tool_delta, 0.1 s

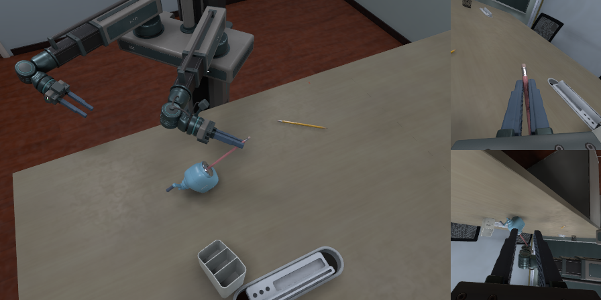R -513 819 766, 81 47 -34, 39 0 92, 26. L 50 766 577, 93 25 -27, -13 -46 -88, 8. Camera 958, 0 81 58, 100 0 0

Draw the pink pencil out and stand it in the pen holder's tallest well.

R500500500500500500500 L497491515503496498492
